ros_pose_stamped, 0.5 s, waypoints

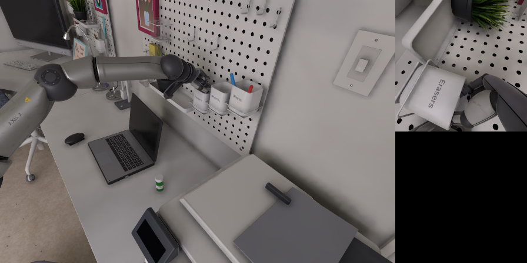R 533 -658 399, 12 -77 -63, 99 12 5, 18, tips 13 16 105, 13 57 106, 5 38 53, -9 36 47. Camera -179 -661 744, 80 3 -61, 9 -99 7
pose: {position: {x: 0.5327, y: -0.6583, z: 0.3991}, orientation: {x: 0.608, y: 0.667, z: -0.268, w: 0.337}}
gripper: {position: 0.0183}
thumb: {thumb_x: 0.0125, thumb_y: 0.0164, thumb_z: 0.1046}
index: {index_x: 0.0125, index_y: 0.0568, index_z: 0.1056}
middle: {middle_x: 0.0055, middle_y: 0.0378, middle_z: 0.0528}
ring: {ring_x: -0.0087, ring_y: 0.0363, ring_z: 0.0467}

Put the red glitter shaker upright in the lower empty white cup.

pose: {position: {x: 0.5328, y: -0.6585, z: 0.3993}, orientation: {x: 0.608, y: 0.667, z: -0.268, w: 0.337}}
gripper: {position: 0.0274}
thumb: {thumb_x: 0.0123, thumb_y: 0.0107, thumb_z: 0.1047}
index: {index_x: 0.0124, index_y: 0.0621, index_z: 0.1058}
middle: {middle_x: 0.0055, middle_y: 0.0373, middle_z: 0.0535}
ring: {ring_x: -0.0086, ring_y: 0.0357, ring_z: 0.0472}
